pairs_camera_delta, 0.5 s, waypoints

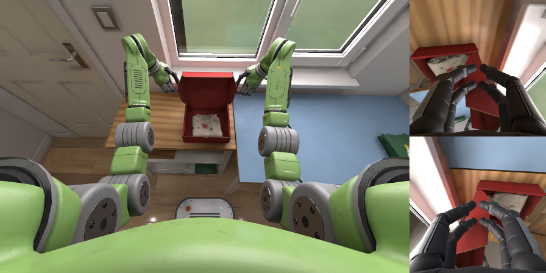R 175 -234 739, -33 20 92, -3 98 -22, 4, tips 18 -10 147, 18 10 146, -18 10 146, -18 -10 146. L -150 -245 741, 34 22 91, 2 -97 23, 4, tips 19 11 147, 18 -10 147, -18 -10 147, -18 10 147. Base. Head 0 62. Camera 779, 0 -47 -88

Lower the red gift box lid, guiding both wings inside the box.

R: position x=-15 y=+27 z=-4 rotation rx=-0.1 ry=-0.1 rz=+0.0 grip=+1 index index_x=+0 index_y=+0 index_z=+0 middle middle_x=+0 middle_y=+0 middle_z=+1 ring ring_x=+0 ring_y=+1 ring_z=+0 | L: position x=+14 y=+29 z=-6 rotation rx=+0.0 ry=+0.0 rz=+0.0 grip=+1 thumb thumb_x=+0 thumb_y=+0 thumb_z=+0 index index_x=+0 index_y=+0 index_z=+0 middle middle_x=+0 middle_y=+0 middle_z=+0 ring ring_x=+0 ring_y=+0 ring_z=+0 | base forward=+0 left=+0 turn_left=+0.0
